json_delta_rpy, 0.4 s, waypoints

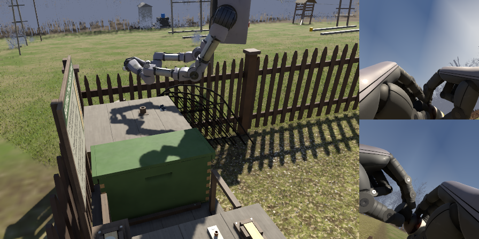R 713 -22 241, 71 57 -42, 47 7 88, 26, tips 16 26 124, 22 67 125, 5 67 125, -12 43 55, -28 40 51. L 681 3 255, 73 -57 -38, -44 3 -90, 14, tips 15 -32 124, 22 -60 124, 5 -62 125, -12 -43 56, -28 -40 51. Base. Camera -51 1675 783, 20 -86 -47, -98 -22 -1

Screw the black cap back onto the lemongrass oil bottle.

{"right": {"position": {"x": -0.1, "y": 1.1, "z": 1.4}, "rotation": {"roll": -8.3, "pitch": 6.7, "yaw": 4.0}, "grip": 0.12, "thumb": {"thumb_x": 4.8, "thumb_y": 37.1, "thumb_z": -16.0}, "index": {"index_x": -2.0, "index_y": -19.9, "index_z": -7.0}, "middle": {"middle_x": 0.0, "middle_y": -18.3, "middle_z": -8.4}, "ring": {"ring_x": 0.1, "ring_y": 0.0, "ring_z": -0.1}, "little": {"little_x": 0.2, "little_y": 0.1, "little_z": -0.1}}, "left": {"position": {"x": 0.2, "y": -0.3, "z": -2.0}, "rotation": {"roll": 23.4, "pitch": -14.1, "yaw": -14.2}, "grip": 0.00, "thumb": {"thumb_x": 3.2, "thumb_y": -29.0, "thumb_z": -12.0}, "index": {"index_x": -1.0, "index_y": 12.1, "index_z": -4.0}, "middle": {"middle_x": 0.0, "middle_y": 15.9, "middle_z": -7.8}, "ring": {"ring_x": 0.2, "ring_y": -0.1, "ring_z": 0.0}, "little": {"little_x": 0.2, "little_y": -0.1, "little_z": 0.0}}}
